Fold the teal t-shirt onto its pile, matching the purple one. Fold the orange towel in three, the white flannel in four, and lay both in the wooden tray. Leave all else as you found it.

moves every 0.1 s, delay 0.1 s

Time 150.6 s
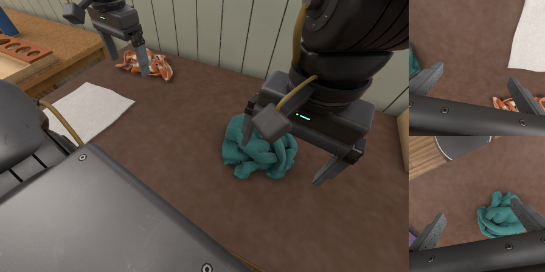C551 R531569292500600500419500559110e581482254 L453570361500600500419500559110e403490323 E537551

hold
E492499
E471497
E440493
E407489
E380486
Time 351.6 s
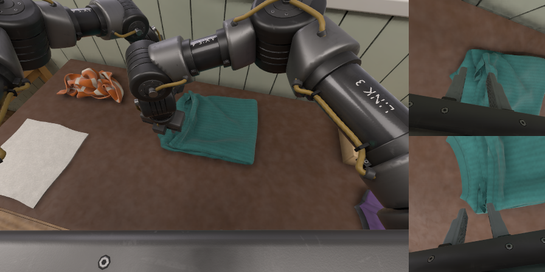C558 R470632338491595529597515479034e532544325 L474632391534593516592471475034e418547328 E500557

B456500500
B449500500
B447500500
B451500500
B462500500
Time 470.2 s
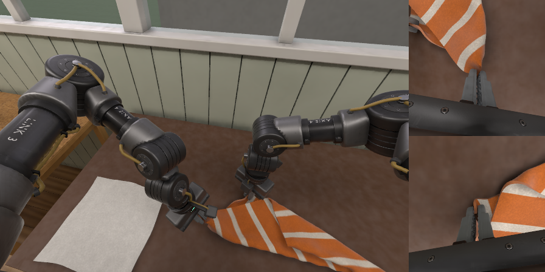C546 R539660330500600500568500427006e591563318 L499649306534594504440525424004e432557340 E509546

hold
hold
hold
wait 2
R504492499501503500500 L498492504500498501500
R507481499501506501500 L496483508499496502500
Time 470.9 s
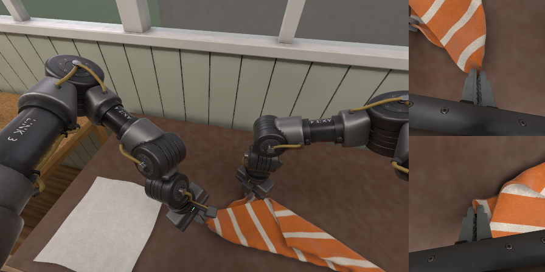C546 R539660330500600500568500426003e592563318 L499648306534594503440525424004e432556340 E509546

R509468500501510501500 L494473512498494503500
R510459500501512501500 L493467515497492504500
R510455500501513501500e513457494 L492464517497491505500
R510454501501514501500e512453492 L493464519498491505500
R509455503502513501500 L496463520499492503500
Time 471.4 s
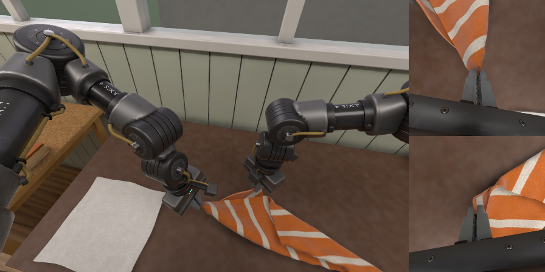C546 R544642330498600503552503415003e600546315 L496633313528596504449518416004e428537337 E509546

R510455504502513501500e513461488 L498463522500492502500e490462489
R510455505503513502500e510458486 L500462524500492502500
R510454506503512502500e512460484 L500462526500492502500
R510455506503512502500e513468483 L501462527501493501500
R509456507503512502500e512472483 L502463528501493501500
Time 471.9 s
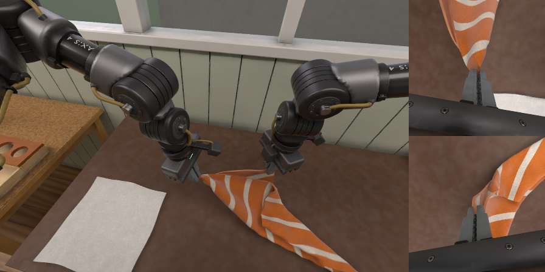C546 R549619332496600508532509406003e606527308 L495614325524597507460516410004e423520331 E509546

R509456509503512502500e510472483 L503463529501493502500
R509456509503512502500e506464480 L504462529501492502500
R509456510503512502500e503464479 L505461528502492501500
R509456510503512502500 L504461527501493501500
R508456510503512502500e502473481 L503461526501493502500
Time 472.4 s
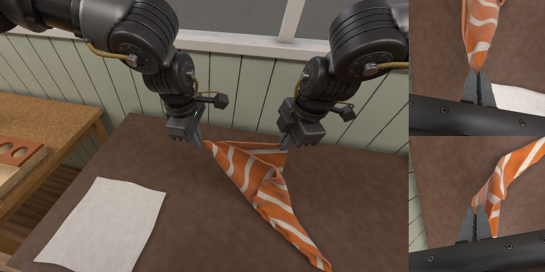C546 R553598336495599514513514402003e609513300 L496597338520597511471517406004e423510326 E509546

R507456511503512502500e496469480 L504461526502493502500
R506456513505510501500e494469480 L504460525504495501500
R505456513506507500500e494475482 L504459523505497500500
R504456513507504499500e494479484 L503459522507498499500
R504456514507503499500e492476482 L504459523507499499500
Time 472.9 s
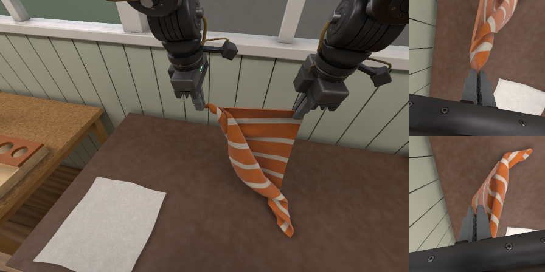C546 R557574343496597523494523403003e608497288 L498574352518597518479521404004e428497318 E509546

R505456516507504500500e489474480 L504458523507499500500
R506458516507504500500e488477482 L504459522508499500500
R506457516507503499500 L504458521508500499500
R505457516508503499500 L504457521508500499500
R504457517508504499500 L504456521508499499500
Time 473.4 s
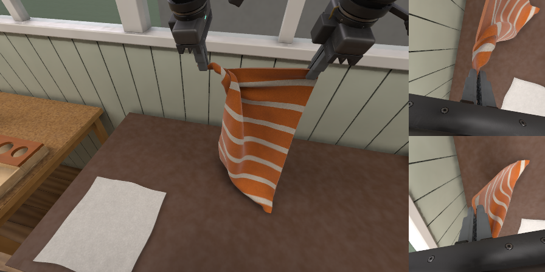C546 R559551351498594534489534407003e602486280 L500552363519594530480533408003e433489311 E509546

R504458518507504500500 L504457520508499500500
R505458518507504500500 L504457519507499500500
R504459518507503499500 L504457519507499500500
R503462517507503499500e478488494 L504460517507500499500
R502466516506503499500e479490495 L503465514507500499500
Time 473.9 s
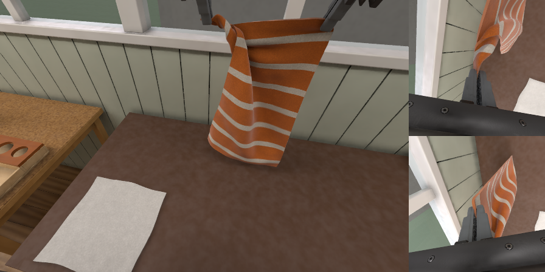C546 R561532359500590544484544411003e595482277 L502532372519590540481543412003e442483305 E509546

R500474512505502500500e484493497 L502474510505500500500
R500482509504502500500e489496499 L502481507504500500500
R501491505e495498500 L502490504
hold
hold
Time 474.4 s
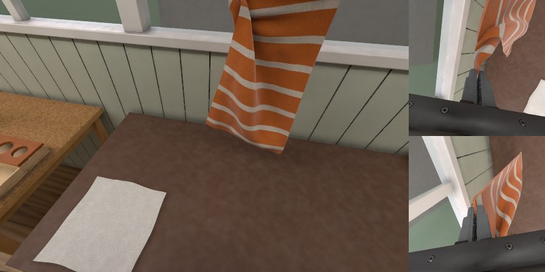C546 R562520365502586551481550415003e587478276 L503520377519586547481550415003e449481301 E509546

hold
hold
E499500
E487495
E468487
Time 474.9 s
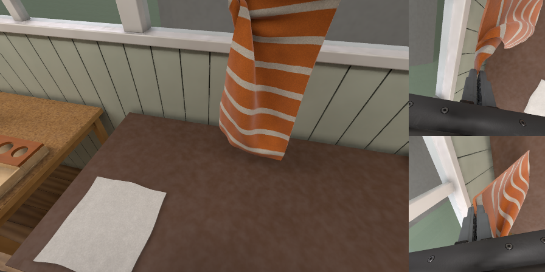C546 R562520365502586551482550415003e588478276 L503520377519586547482550415003e449481301 E509546

E455481
E460483
hold
hold
hold
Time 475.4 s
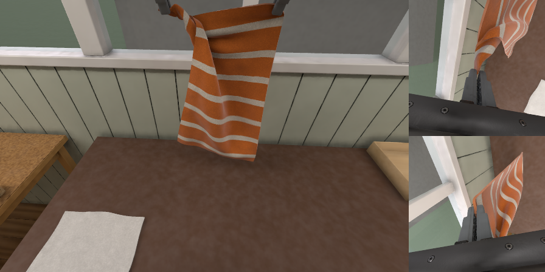C542 R536521373493586550497550414003e578480290 L477521375510586550497550414003e437482290 E498541

hold
hold
hold
hold
hold
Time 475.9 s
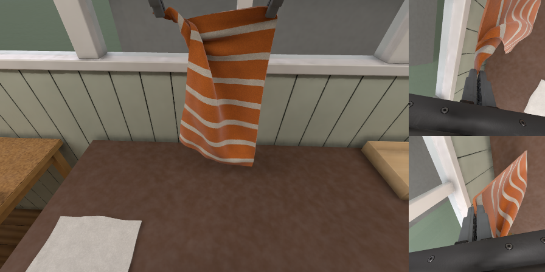C541 R535522373493586550498550413003e578480291 L476522375510586550498550414003e437482289 E498541

hold
hold
hold
hold
hold
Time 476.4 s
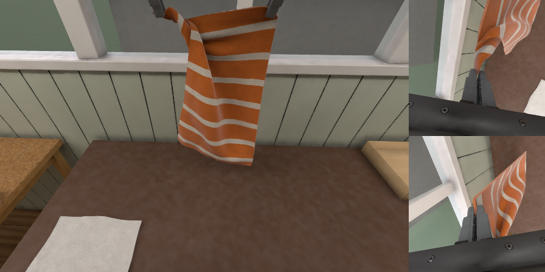C541 R535522373493586550498550414003e578480291 L476522375510586550498550414003e437482289 E498541

hold
hold
hold
hold
hold
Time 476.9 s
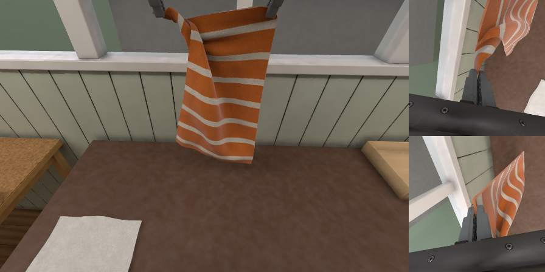C541 R535522373493586550498550414003e578480291 L476522375510586550498550414003e437482289 E498541

hold
hold
hold
hold
hold
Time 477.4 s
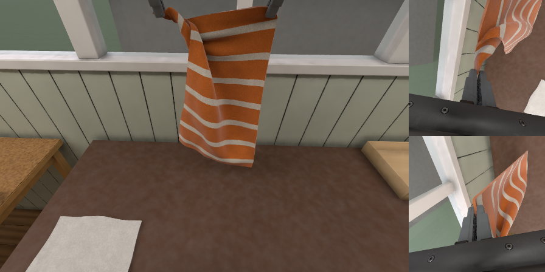C541 R535522373493586550498550414003e578480291 L476522375510586550498550414003e437482289 E498541

hold
hold
hold
hold
hold
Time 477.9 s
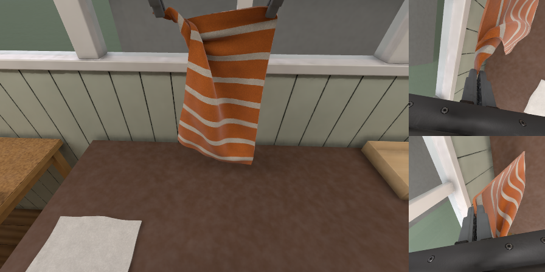C541 R535522373493586550498550414003e578480291 L476522375510586550498550414003e437482289 E498541

hold
hold
hold
hold
hold
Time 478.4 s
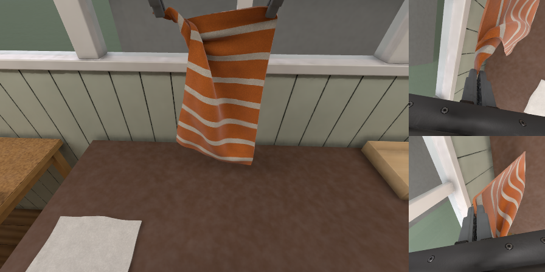C541 R535522373493586550498550414003e578480291 L476522375510586550498550414003e437482289 E498541

hold
hold
hold
hold
B497500500
B491500500
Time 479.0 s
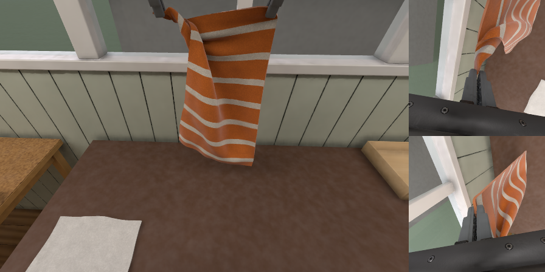C541 R535522373493586550498550413003e578480290 L476522375510586550498550413003e437482289 E498541

B481500500
B472500500
B463500500
B456500500
B449500500
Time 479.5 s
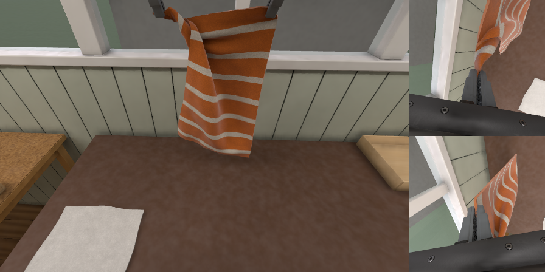C541 R535522373493586550498550413003e578480288 L476522374510586550498550413003e437482286 E498541

B442500500
L500499499 B437500500
B435500500
B432500500
B432500500
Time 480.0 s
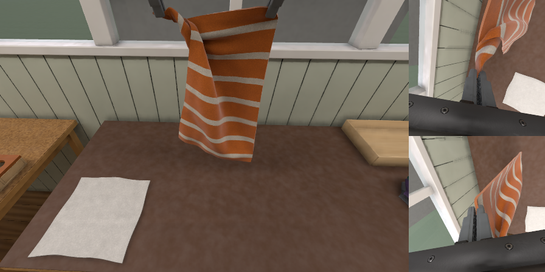C541 R535522373492586550498550414003e578480287 L476521375510586550498550413003e437482285 E498541

B433500500
B436500500
B439500500
B444500500
B448500500
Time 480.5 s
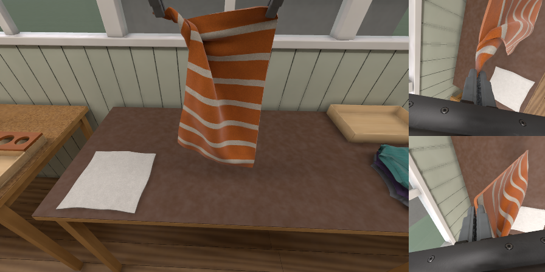C541 R535521373492586550498550414003e578480288 L476521375510586550498550414003e437482287 E498541

B456500500
B464500500
B473500500
B482500500
B492500500
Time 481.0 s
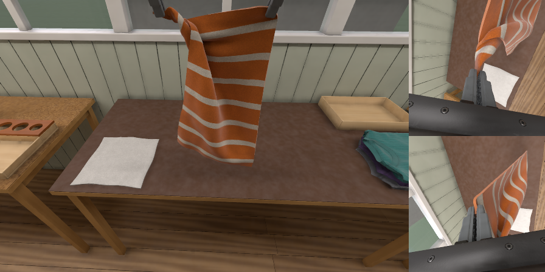C541 R535521373492586551498550414003e578480291 L476521375510586550498550414003e437482289 E498541

hold
hold
hold
hold
hold
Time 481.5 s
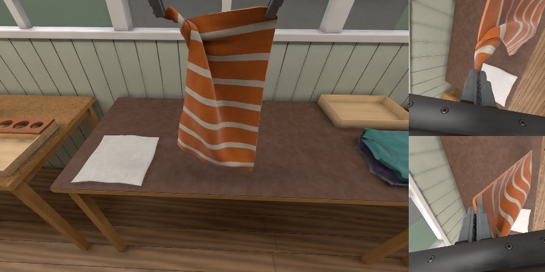C541 R536522373492586550498550413003e578480291 L476522375510586550498550413003e437482289 E498541

hold
hold
hold
hold
hold
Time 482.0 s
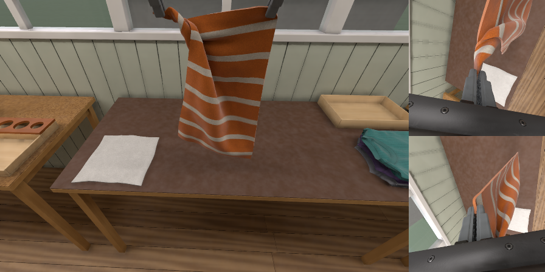C541 R535522373492586550498550414003e578480291 L476522375510586550498550413003e437482289 E498541

R500500486499500500500 L499500486
R499501472498500500500e511491483 L499501472
R499503458496500500500e517489476 L498502458499500500500e471486478
R499506448495500500500e520491477 L497506449e470486475
R499510448494500500500e522495482 L497510448498500500500
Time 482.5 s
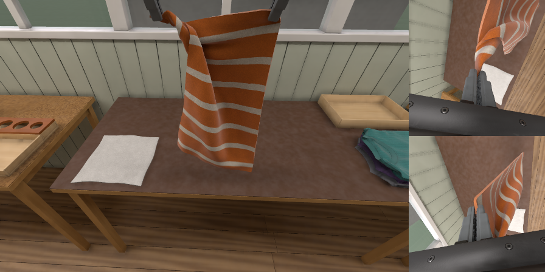C541 R535522364493588548498548412003e582477285 L476522365510586549498550413003e429479284 E498541

R500513455494500500500e519498487 L498514454
R500516465493500500500 L498516464497500500500
R500519473493500500500 L498519473
R500523479493500500500 L499523479498499500500
R500527483493500501500 L499527482
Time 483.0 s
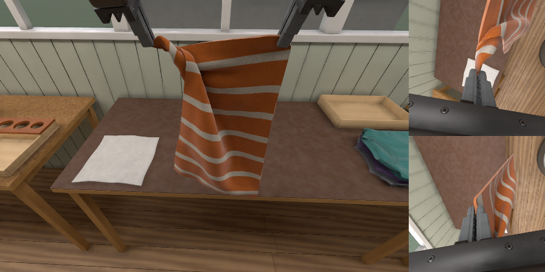C541 R535530341492592538498538408003e593477280 L475531343510588547498548412003e415477277 E498541

R500534485493500501500 L499533485
R501541487492500500500e511513516 L499541487
R500546490492500500500e509515519 L500546489
R500550491492500500500e509518522 L499550491
R500551492493500500500e508521524 L499551492
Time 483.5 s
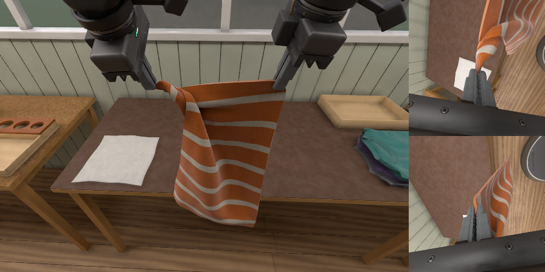C541 R535550335492596527498527404003e598484289 L474550336509588547498547412003e410483284 E498541

R500550493493500500500e505521525 L499551494
R500548496493500501500e503522525 L500548496
R500547498494500501500e502522525 L500547499
R501545500494500500500e501526526 L500545501501500500500e506524528
R501544502494500500500e500529527 L500544502e507526528
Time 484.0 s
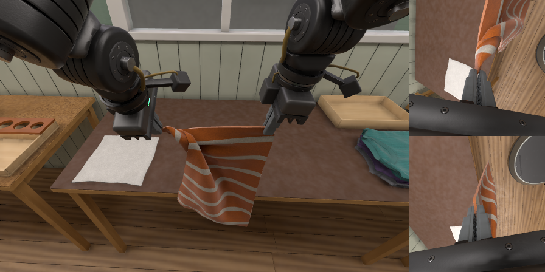C541 R535576333492598516498516401003e599496302 L474576334509588547498547412003e412493297 E498541

R500544504495500500500 L500543504501500500500e509526526
R500544506495500500500 L499544506501500500500e511526525
R501543508495500500500 L499544508e510529525
R501542510495500501500 L499543509502500500500e509531525
R501539510495500501500 L500539510e508531522
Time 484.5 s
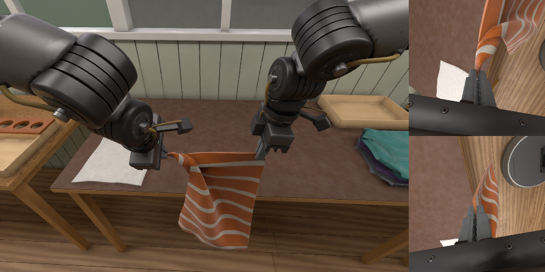C541 R536598335492599506498506400003e597510314 L474598337510587548498548413003e417507310 E498541

R501535510496500500500 L500535510e506528518
R501526508497500500500 L500526508501500500500
R500518505 L500518505
R500509503499500500500 L500509502
hold
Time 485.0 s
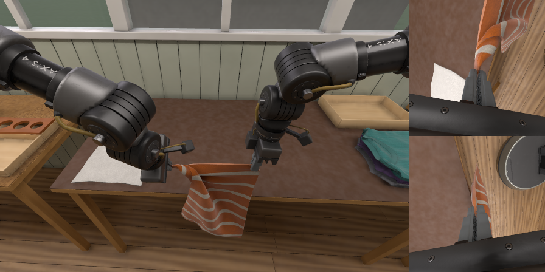C541 R536613340491600500498500400003e596520320 L474613341510586549498550413003e419518316 E498541

hold
hold
hold
hold
hold
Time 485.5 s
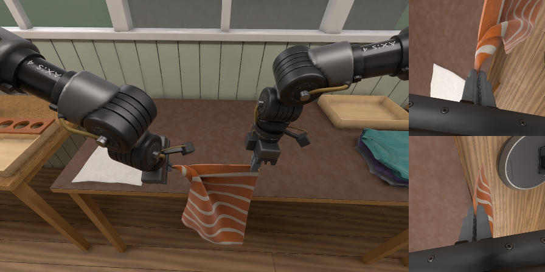C541 R536613340491600500498500400003e596520320 L474613341510586550498550413003e419518316 E498541

hold
B502500500
B508500500
B517500500
R500501502 B527500500
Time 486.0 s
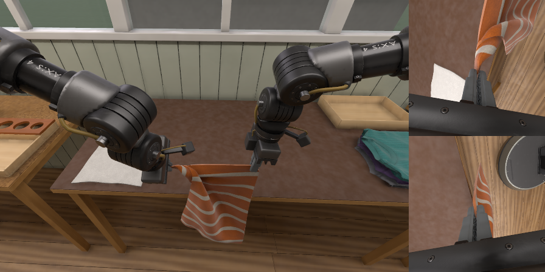C541 R536613340491600501498501400003e596520322 L474613341510586550498550414003e419518319 E498541

B536500500
B544500500
B551500500
B557500500
B562500500
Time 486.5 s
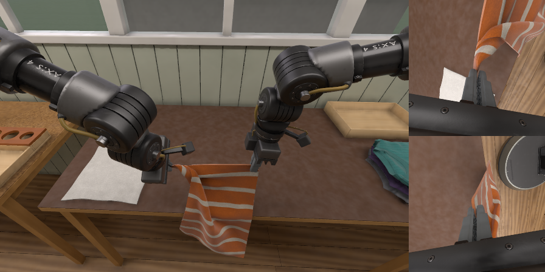C541 R536613340491600500498500400003e596520324 L474613341510586550498550413003e418518320 E498541

B564500500
B567500500
B567500500
B567500499
B565500499
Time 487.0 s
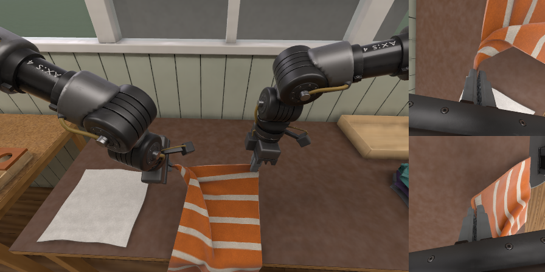C541 R536613340491600500498500400003e596520324 L474613341510586550498550413003e419518320 E498541

B559500500
B555500500
B549500500
B541500500
B533500500
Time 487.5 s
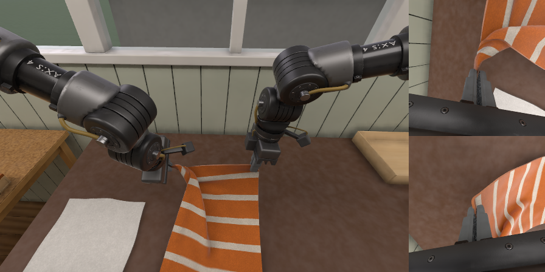C541 R536613340491600500498500400003e596520321 L474613341510586549498550413003e419518317 E498541

B524500500
B514500500
B505500500
hold
hold
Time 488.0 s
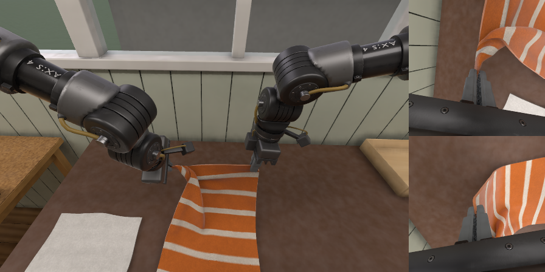C541 R536613340491600500498500400003e596520319 L474613341510586549498550413003e419518316 E498541

hold
hold
hold
hold
hold
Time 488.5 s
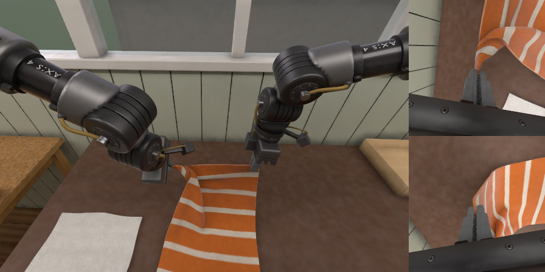C541 R536613340491600500498500400003e596520320 L474613341510586549498550413003e419518316 E498541

R500504505501500500500 L500503505502500500500
R501508513502500500500 L500508513504500500500
R501514521503500500500 L500514521506500500500
R501517525503500500500 L500516526508500500500
R501517527504500500500 L500517527508500500500
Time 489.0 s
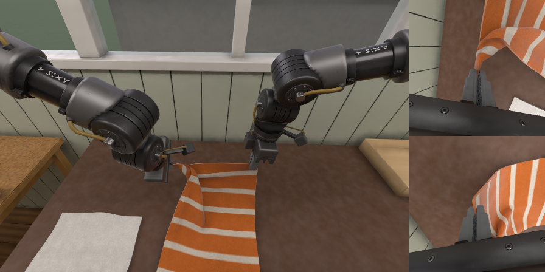C541 R536617346491600503498503400003e594524322 L474617347510583555498555416003e419524319 E498541

R501516527505500499500 L500516527508500499500
R501516527505500499500 L501516527509500499500
R501517527504500500500 L500516527509500499500
R501516528505500500500e493511506 L500516527509500500500e500521505
R502516528505500500500e491511506 L500516528509499500500
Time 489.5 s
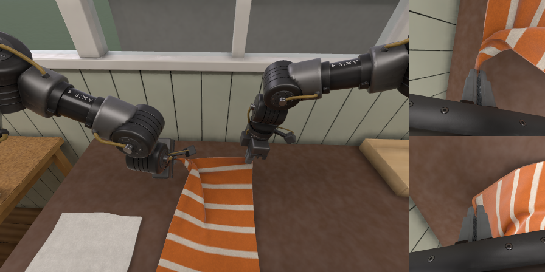C541 R536626360491599510498510401003e591530326 L474625361510575566499566425003e418537323 E498541

R501515528504500500500e491511506 L501515528510500500500
R501515527503500500500 L501515528510500499500
R501515528503500500500 L500515528511500499500
R501515528503500500500 L500515528511500499500
R501514529503500500500 L501514528511500499500e493529501
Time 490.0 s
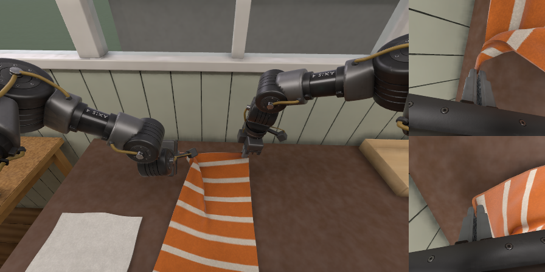C541 R537634374492598515498515401003e585538329 L474634375509563577499578437003e418549325 E498541

R501514528504500500500 L501513527511500499500e493529500
R501513525 L500513525510501499500e494525499
R500510522503500500500 L500510522508501500500e497519501
R500508517 L501507517507500500500e500516501
R501506512 L502505511505500499500e499512501
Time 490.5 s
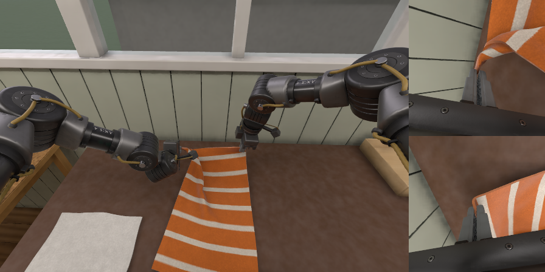C541 R537640387491598519498519402003e579544331 L474640388510550586499587450003e416561324 E498541

R501502506501500500500 L502502505
L500500502
R500500499501500500500
hold
R500500500
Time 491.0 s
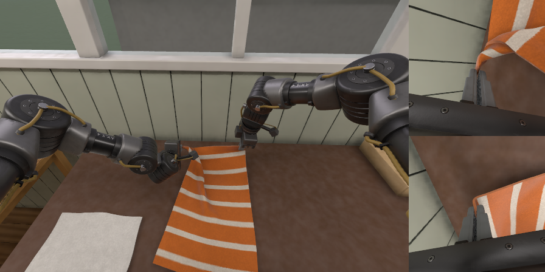C541 R537641389491597521498521402003e578545332 L474641391510547588500588453003e416562325 E498541

hold
L500499500500500500519
L499498500
L498497500500500500535e493502499
L496497500e492502498
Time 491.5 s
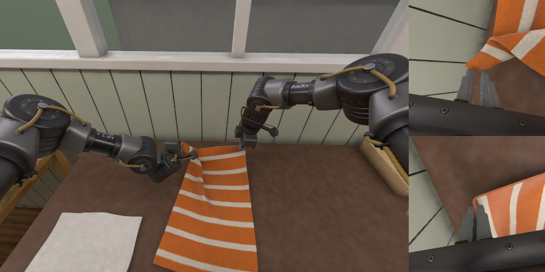C541 R537641389491597521498520402003e578545332 L474641391510547588500588453021e416562324 E498541

L493496501500500500507e491499498
L488494499498500500500
L482493497494500500500
L478492494489500501500
L477490493486500501500
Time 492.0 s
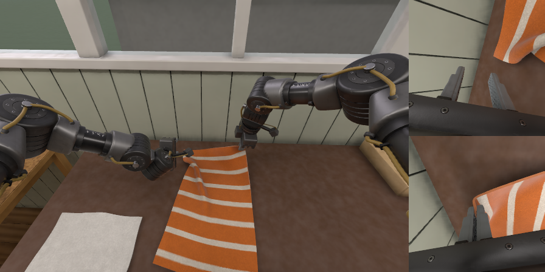C541 R537641389491597521498520402003e578545332 L468639390510552585499585448042e407559322 E498541

L483491493484500501500
L491492494483499501500
R500500500501500500500 L496492495483499502500
L498492495484499503500
L497493495484498503500
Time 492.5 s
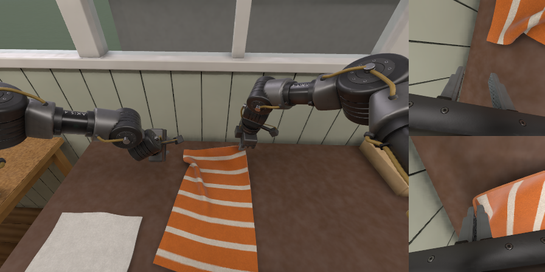C541 R537641389491597521498521402003e578545332 L462634387508574567498568426042e405550321 E498541

R500499500 L497494495484498502500
L498494495483499502500
L498494495484499503500
L499495495484499503500
L499496495484499502500
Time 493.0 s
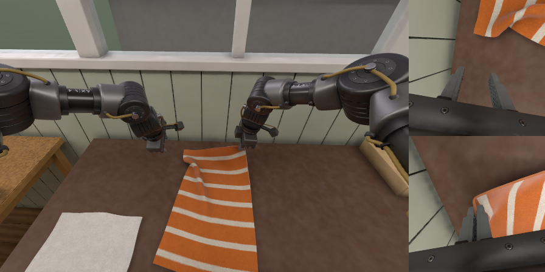C541 R537641389492597521498521402003e578545332 L461631384504590544498544410042e413544323 E498541

L500496496485499502500
L499498496487499502500
L500499497490499501500
L500499498493499501500
hold
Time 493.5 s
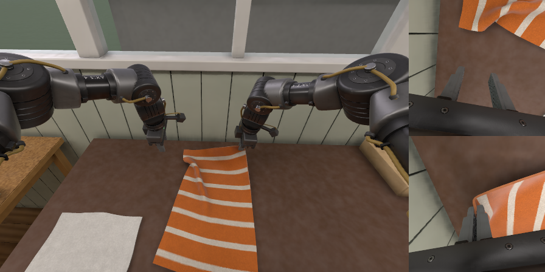C541 R537641389491597521498521402003e578545332 L461630382501597524498524403042e420543324 E498541

hold
L499500500500500500500
hold
hold
hold
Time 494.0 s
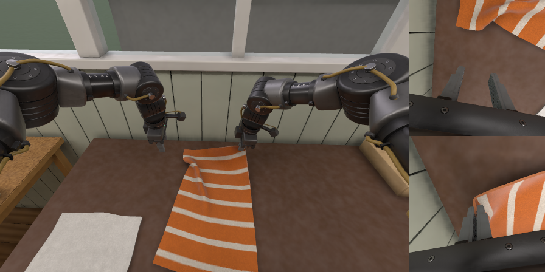C541 R537641389491597521498521402003e578545332 L460630382500598521499521402042e422543324 E498541

hold
R498500499 L501500499 B502500498
R495500496500499500500 L503500500500501500500 B504500494
R494500494 L507500502 B507500490
R493500492500499500500 L510501503500502500500 B510500486
R491500490500498500500 L511500503 B513500483
